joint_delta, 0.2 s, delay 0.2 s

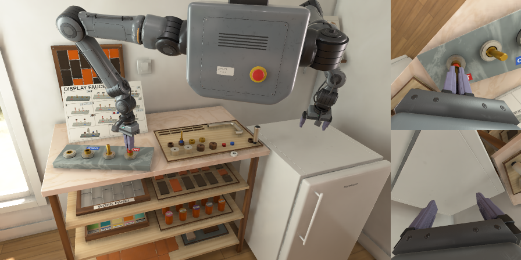R joints 106 -7 146 127 44 -41 162, 389 -359 189, 47 0 -88, 0 100 0, 94. L joints 43 102 -114 124 -21 -24 74, 98 469 96, 0 0 -100, 33 94 0, 8. Torso joints 616. Base. Camera -861 -42 766, 86 18 -48, 23 -97 4

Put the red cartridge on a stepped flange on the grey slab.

L495482493485514499501492 B500500500
